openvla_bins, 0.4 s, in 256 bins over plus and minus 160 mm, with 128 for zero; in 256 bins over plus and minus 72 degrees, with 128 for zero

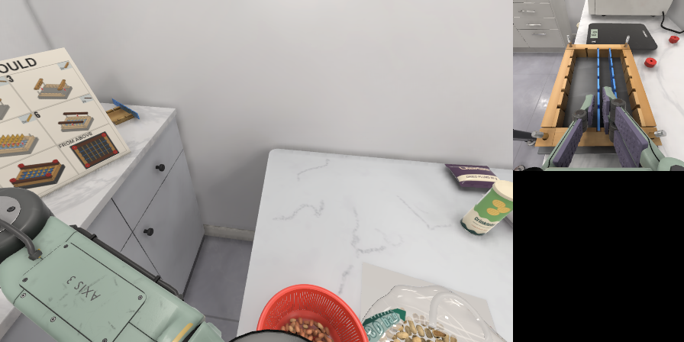R -566 494 48, -12 98 -12, -99 -11 11, 13. Base. Head 9 43. Camera 450, 0 -73 -68

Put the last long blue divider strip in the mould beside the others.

128 120 122 128 128 128 28 128 128 128 128 128
